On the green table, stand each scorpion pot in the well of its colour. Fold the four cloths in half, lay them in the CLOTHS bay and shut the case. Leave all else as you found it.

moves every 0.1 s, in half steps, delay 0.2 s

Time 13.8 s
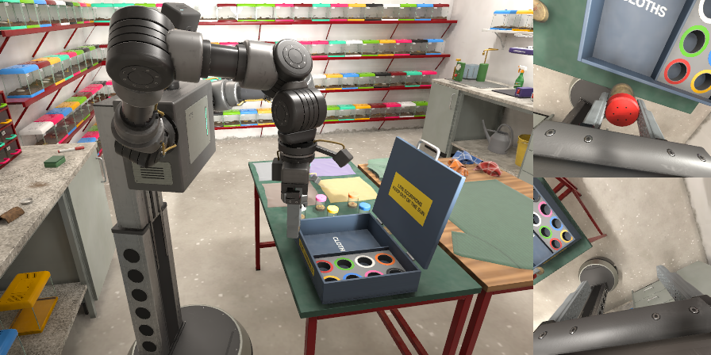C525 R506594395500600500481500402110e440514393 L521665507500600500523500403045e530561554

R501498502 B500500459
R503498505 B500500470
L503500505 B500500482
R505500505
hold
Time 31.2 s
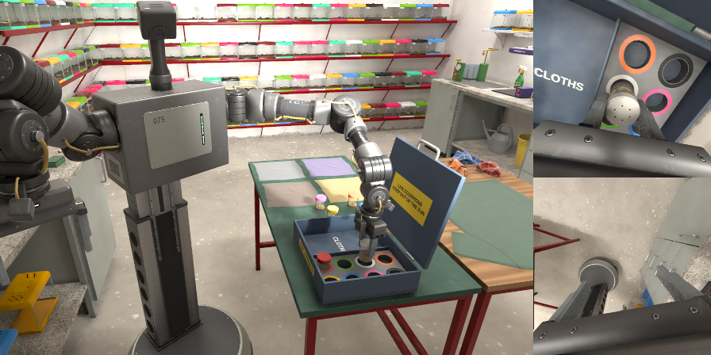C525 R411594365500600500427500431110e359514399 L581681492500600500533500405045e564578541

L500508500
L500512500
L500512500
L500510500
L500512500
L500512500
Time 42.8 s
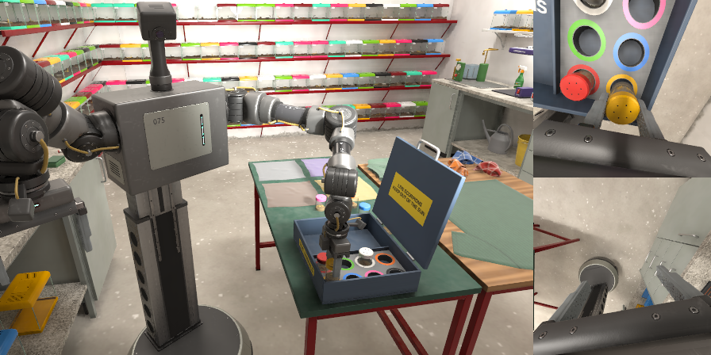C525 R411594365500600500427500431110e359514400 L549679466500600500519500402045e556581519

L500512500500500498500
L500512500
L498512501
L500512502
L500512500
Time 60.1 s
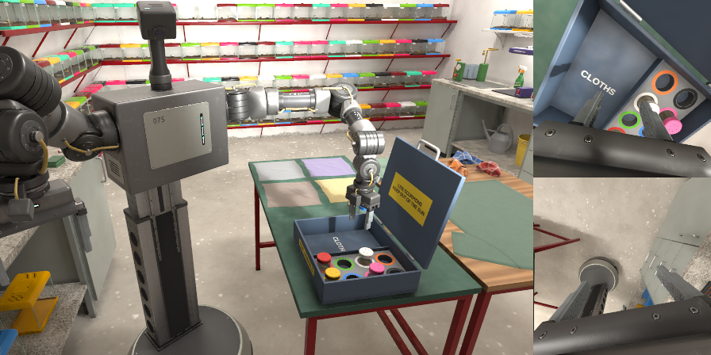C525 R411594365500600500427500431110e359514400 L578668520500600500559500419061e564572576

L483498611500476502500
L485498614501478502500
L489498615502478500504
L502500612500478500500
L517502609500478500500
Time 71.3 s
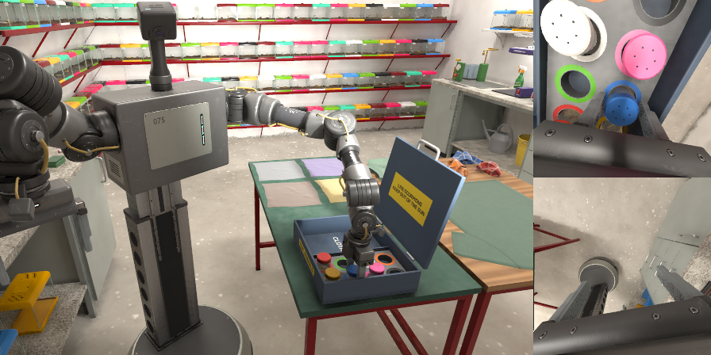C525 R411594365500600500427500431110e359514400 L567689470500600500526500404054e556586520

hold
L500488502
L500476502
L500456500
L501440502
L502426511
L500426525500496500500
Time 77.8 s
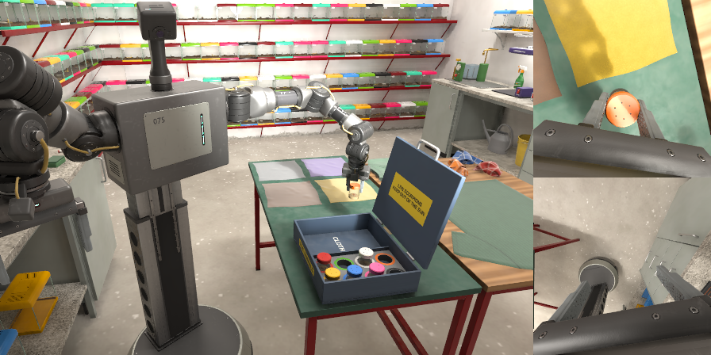C525 R411594365500600500427500431110e359514400 L596677604510597524593499464045e546578617

L483442469502508500500
L470460443501512502500
L463482423501516502500
L460496412500518500500
L460500410500520500500
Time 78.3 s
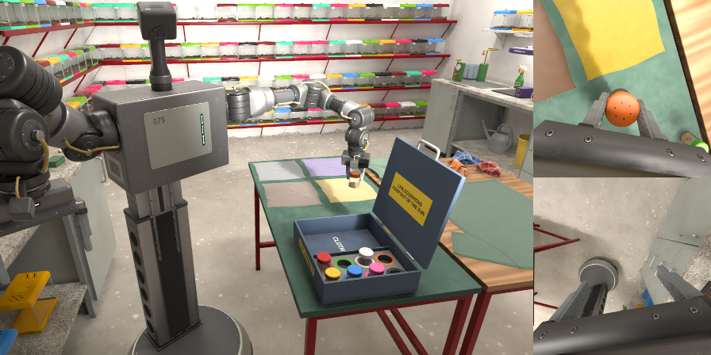C525 R411594365500600500427500431110e359514400 L591664596511597523591500458045e545576619

L467500408500520502500e531492456
Re498496500 L475500406500520502500e538488443
L487500402500520502500
Re500502502 L495500400500518500500e541486425
L506500401500518500500e539480417
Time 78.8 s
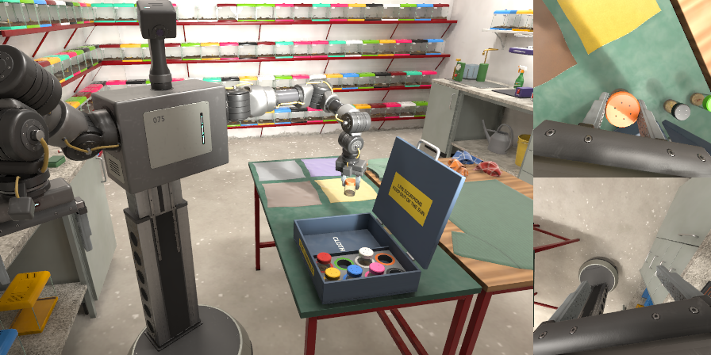C525 R411594365500600500427500431110e359513399 L583664573515597522583500443045e553575607

L516500401498518500500e537482416
L521498404500518500500e532476409
L523500405500516500500e528478408
L525500405500518500500e523482407
L525500403498518500500e517492412
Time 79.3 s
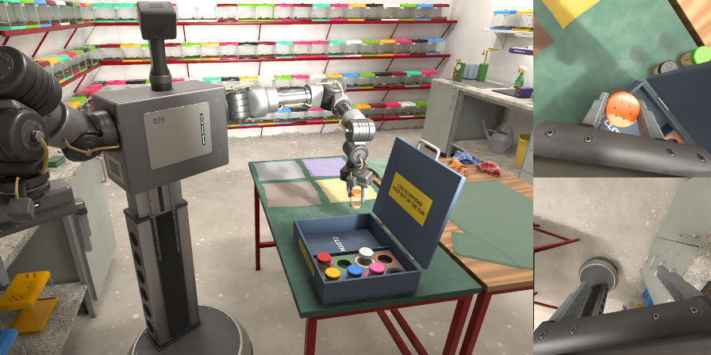C525 R411594365500600500427500431110e359514400 L586664549518597519573500431045e562570585

L525498403498518500500e514498417
L525498405500516500500e510502416
L523502407500516500500e506500409
L525502405500518500500
L526498401498518500500
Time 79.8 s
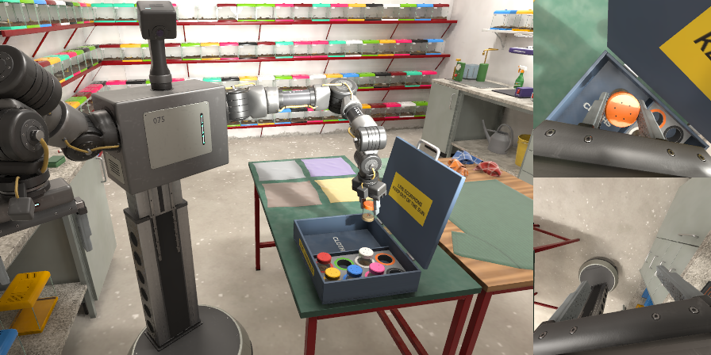C525 R411594365500600500427500431110e359514400 L593664525520597516562501421045e565569562

L525500405498516500500
L523510413500516498500
L518522424500514498500
L512538451
L506550475498504500500
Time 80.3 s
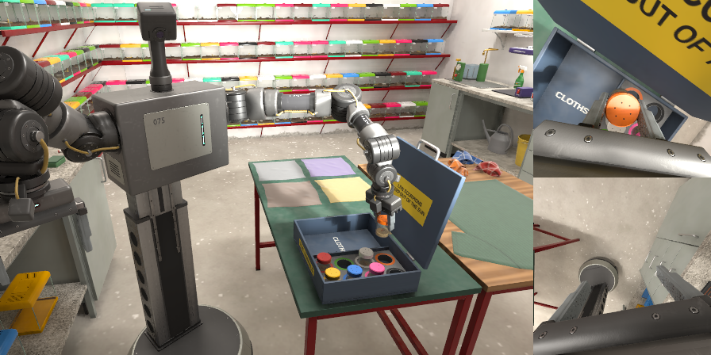C525 R411594365500600500427500431110e359514400 L599665501522597513550501413045e564571540

L504554493
L502550500
L500540502
L498528500
L498514500
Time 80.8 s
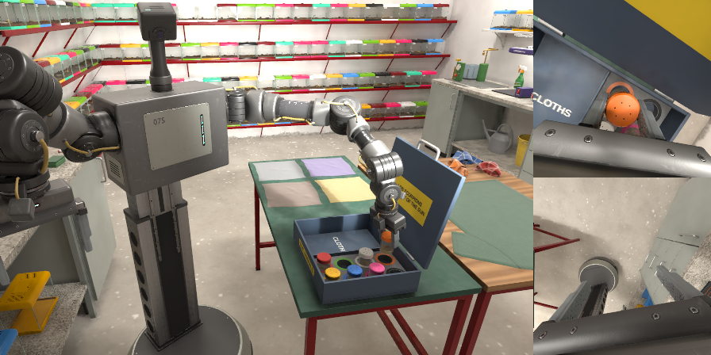C525 R411594365500600500427500431110e359514400 L600677497523597512547500412045e562579535

L500504500
hold
hold
hold
hold
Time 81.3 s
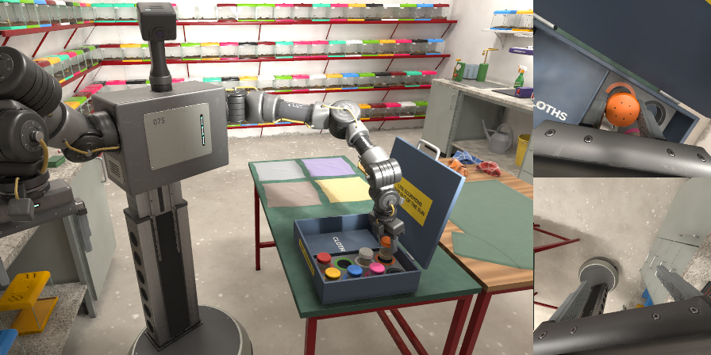C525 R411594365500600500427500431110e359514400 L600680496523597512547500412045e562580535

L498504500
L498510500
L498512500
L500512500
L500512500
L500512500500502500500
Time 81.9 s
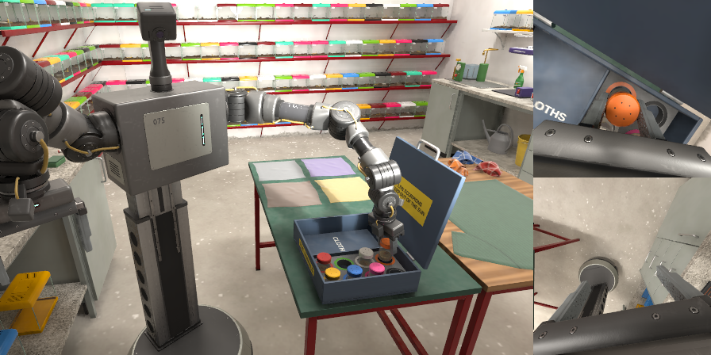C525 R411594365500600500427500431110e359514400 L600682496523597512547500412045e562582534

L500510500
L500512500
L500512500
L500512500
L500512500
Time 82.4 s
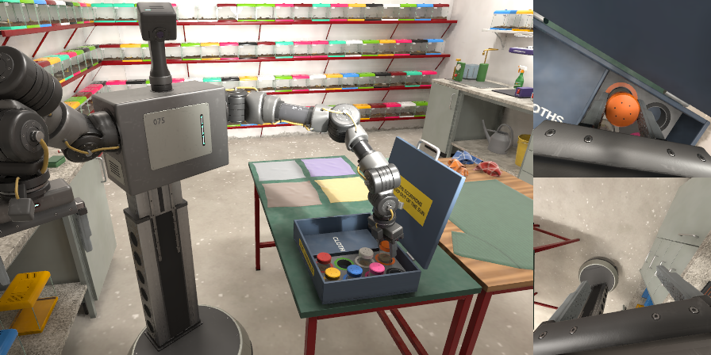C525 R411594365500600500427500431110e359514400 L600685496523597512547500412045e561584533

L500512502
L500512500
L500512500
L498510500
L500506502
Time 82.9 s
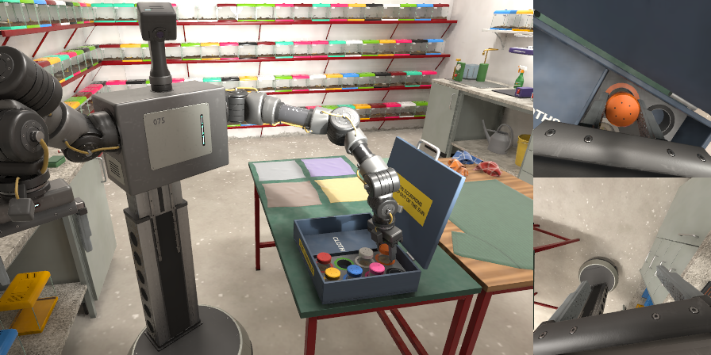C525 R411594365500600500427500431110e359514400 L600688496523597512547500412045e561586532

L500500500
hold
hold
hold
hold
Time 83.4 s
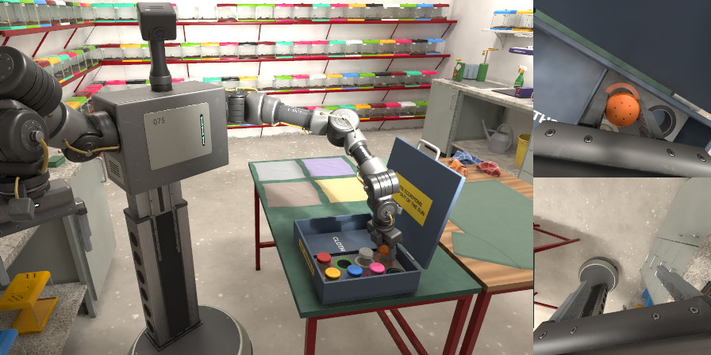C525 R411594365500600500427500431110e359514400 L600689496523597512547500412045e561587532

hold
L500500502500500500510
L500500502500500500509
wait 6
L500488498
L500474498
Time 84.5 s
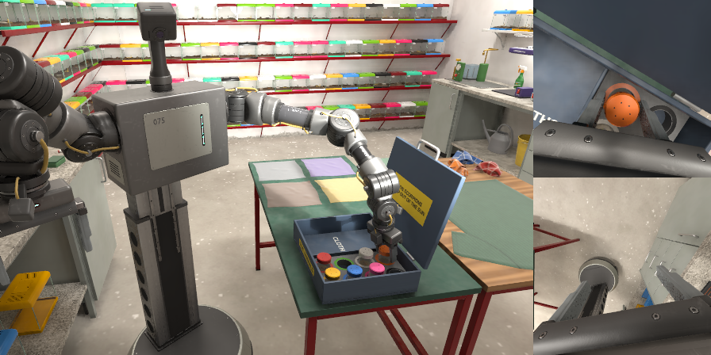C525 R411594365500600500427500431110e359514400 L600689497523597512547500412054e561587532

L500452498
L498436501500498500500
L493422511500496502500
L488422526497490503500
L478438550494480509500
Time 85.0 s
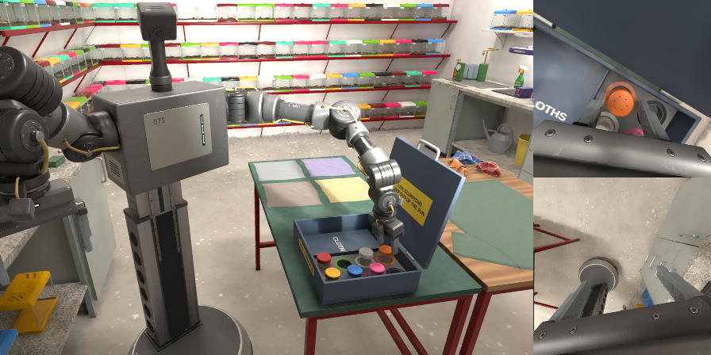C525 R411594365500600500427500431110e359514400 L600677497522597512548500412054e563578536

L466458572491472512503
L460472587488468514500
L458480591488468514504
L458482591488466514500
L460482589488466516500
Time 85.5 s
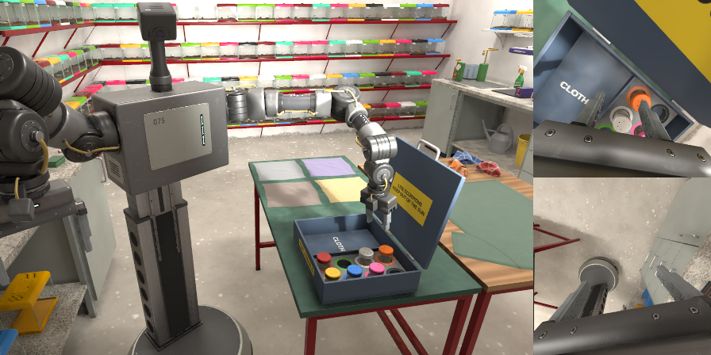C525 R411594365500600500427500431110e359514400 L592665514512599508566498425058e566571560

L464480588486466515500
L472482590485468513503
L480482590483468512500
L486480591481468512500
L494478591479470511500
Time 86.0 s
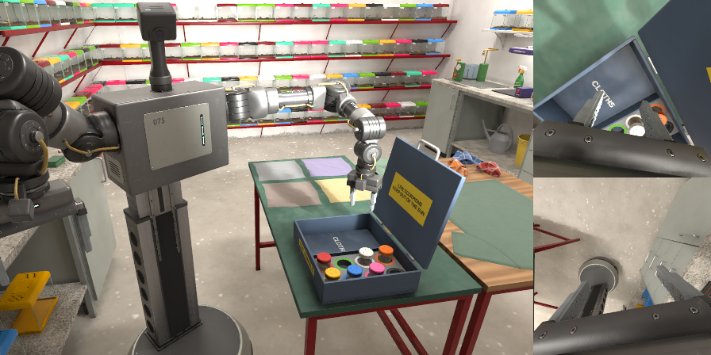C525 R411594365500600500427500431110e359514400 L584661536500600497584498447061e561572590

L499478590479470509500
L503476589479470509500
L507476588477472509503
L517476582475472508500
L529476575475474508500
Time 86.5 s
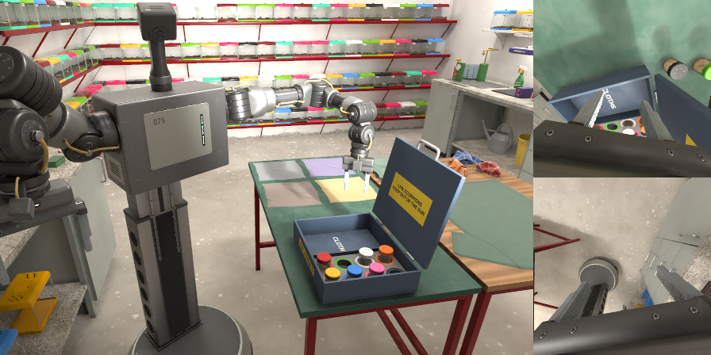C525 R411594365500600500427500431110e359514400 L584655559495597477596498471062e546575617

L549474559473476508500
L570474544471478508500
L585476523472484506500
L593478506472488504500
L588482494477492501500
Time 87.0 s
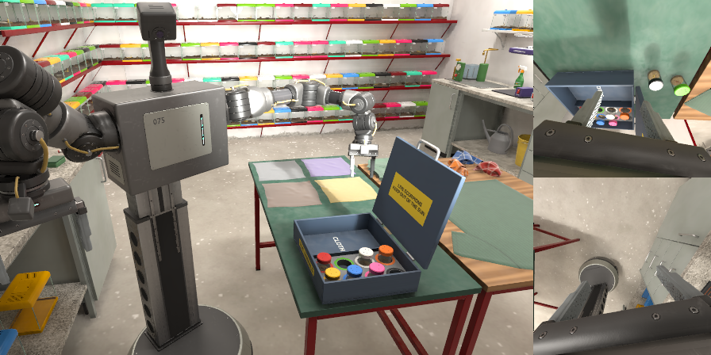C525 R411594365500600500427500431110e359514400 L597648572496589454600500491064e542576622

L578486492482494500500
L558490491487496501500e546488431
L538492495492498500500
L521494499
hold
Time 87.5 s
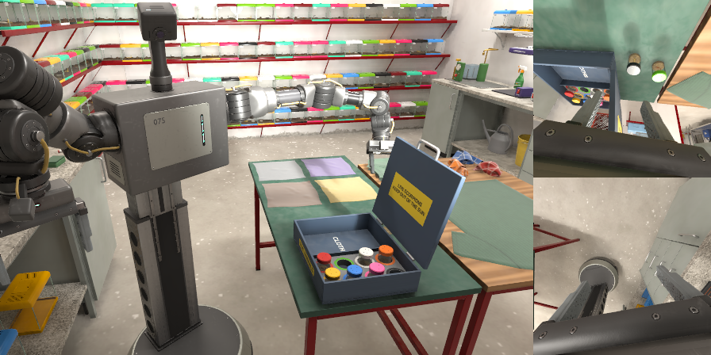C525 R411594365500600500427500431110e359514400 L614645571497580440600500495064e554574606

hold
L500500500
hold
L501504496
L501514494500502500500
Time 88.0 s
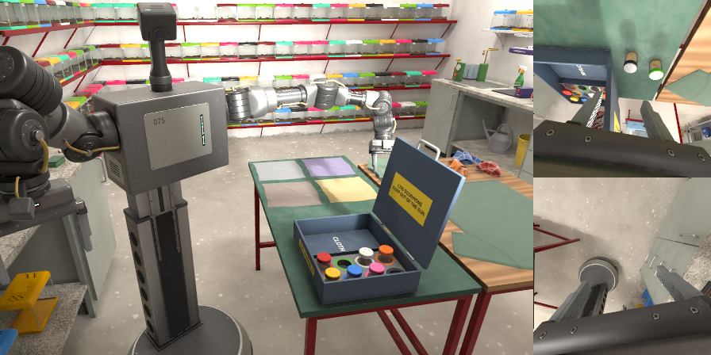C525 R411594365500600500427500431110e359514400 L615645571497580440600500495064e554574605

L505528489500504500500
L509544481500506500500
L510556476502508500500
L512562474502508500500
L512564474500510500500
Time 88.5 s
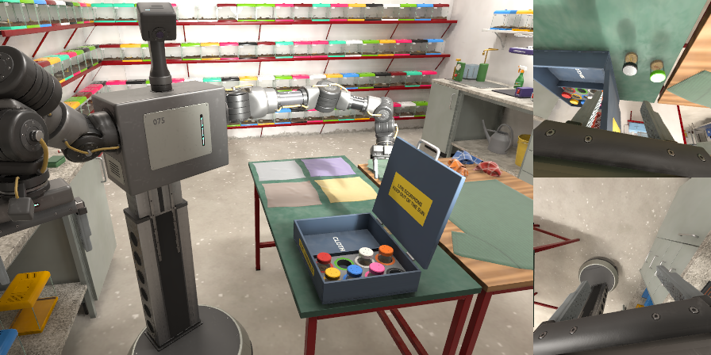C525 R411594365500600500427500431110e359514400 L616653568494580441600500491064e557577599

L510564474500510500500
L510562476500508498500
L510560476500508498500
L510556476500506498500
L507552473502506500500
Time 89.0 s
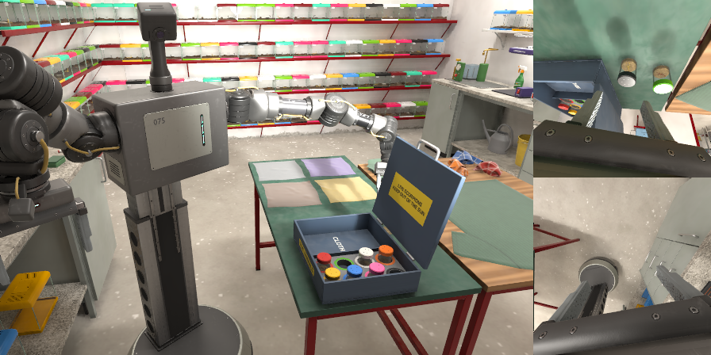C525 R411594365500600500427500431110e359514400 L619669561490580442599500483064e561589586

L504546476
L499542477
L497536479500500498500
L497532479
L498526481
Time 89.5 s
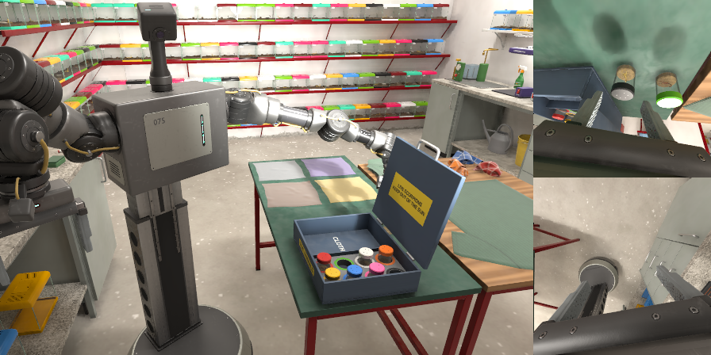C525 R411594365500600500427500431110e359514400 L619680555488581443598501480064e561599577

L496528481
L496526481
L496528481
L496524483
L496522485
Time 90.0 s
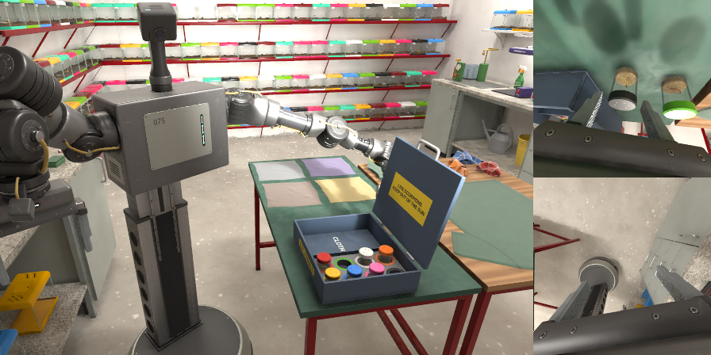C525 R411594365500600500427500431110e359514400 L619687550488581443598500480064e560605573

L498516489
hold
hold
hold
hold
